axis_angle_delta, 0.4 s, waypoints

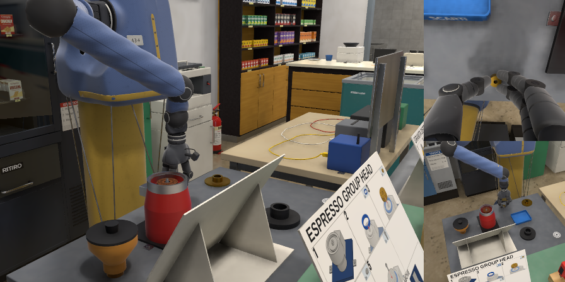R 569 -198 35, -1 0 -100, 16 -99 0, 10, tips 0 -18 175, 15 14 177, -15 15 177. Base. Camera 1568 -1037 588, -68 68 -28, 71 71 0

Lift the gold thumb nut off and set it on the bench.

position: 0.0 0.0 -1.4; rotation: 0.83 -0.55 0.08 0.3; gripper: 0.0; thumb: 0.0 2.8 -1.4; index: 0.0 -2.6 -1.3; middle: 0.0 -2.4 -1.1
